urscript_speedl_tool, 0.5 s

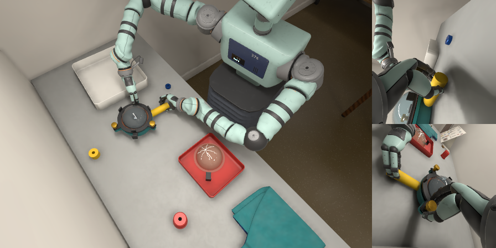R -231 893 635, 0 100 2, 23 2 -97, 33, tips 13 17 105, 18 62 105, 3 62 105. L -94 956 623, -54 84 -1, 56 35 -75, 25, tips 11 -20 104, 17 -58 105, 2 -58 105. Base. Camera 979, 1 88 48, 100 -1 0

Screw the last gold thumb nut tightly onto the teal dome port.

speedl(in_tool([0.000, -0.001, -0.001, -0.02, 0.00, -1.42]), a=5) # right
rq_move(151) # right
set_thumb([0.000, 0.000, 0.000]) # right
set_index([0.000, 0.000, 0.000]) # right
set_middle([0.000, 0.000, 0.000]) # right
speedl(in_tool([-0.001, 0.001, 0.000, 0.00, 0.00, 0.00]), a=5) # left
rq_move(222) # left
set_thumb([0.000, 0.000, 0.000]) # left
set_index([0.000, 0.000, 0.000]) # left
set_middle([0.000, 0.000, 0.000]) # left
set_base([0.000, 0.000, 0.000])
